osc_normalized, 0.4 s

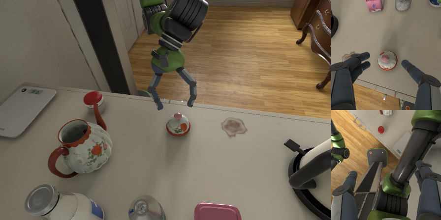R 257 -218 1400, 5 0 -100, 5 -100 0, 126, tips 0 -75 146, 12 74 147, -12 74 147. L 654 12 957, 56 -20 -80, -58 -79 -20, 70, tips 0 44 145, 12 -43 146, -12 -43 146. Camera 946 -169 1327, -58 30 -76, 52 85 -7

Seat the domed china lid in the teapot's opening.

[0.000, 0.000, 0.000, 0.000, 0.000, 0.000, -1.00, 0.000, 0.000, 0.000, 0.000, 0.000, 0.000, 0.000, 0.000, 0.000, 0.023, -0.009, -0.039, -0.009, -0.009, 0.000, 0.06, 0.000, -0.031, 0.000, 0.000, 0.040, 0.000, 0.000, 0.034, 0.000]
